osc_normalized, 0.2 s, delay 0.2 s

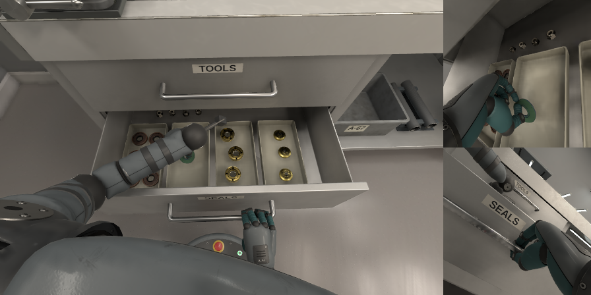R 240 -15 96, 72 26 -64, 60 22 77, 0, tips 16 40 123, 21 48 123, 7 46 123, -12 47 121, -27 57 108. L 390 232 53, -15 1 -99, -55 -83 7, 0, tips 18 -34 106, 19 -54 107, 7 -44 64, -10 -42 58, -22 -41 53. Camera 115 18 685, 46 13 -88, 27 -96 0

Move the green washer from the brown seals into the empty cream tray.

[0.000, 0.000, 0.000, 0.000, 0.000, 0.000, 1.00, 0.000, 0.000, 0.000, 0.000, 0.000, 0.000, 0.000, 0.000, 0.000, 0.000, 0.000, 0.000, 0.000, 0.000, 0.000, 0.014, -0.001, -0.089, 0.000, 0.000, 0.000, 1.00, 0.000, 0.000, 0.000, 0.000, 0.000, 0.000, 0.000, 0.000, 0.000, 0.000, 0.000, 0.000, 0.000, 0.000, 0.000]
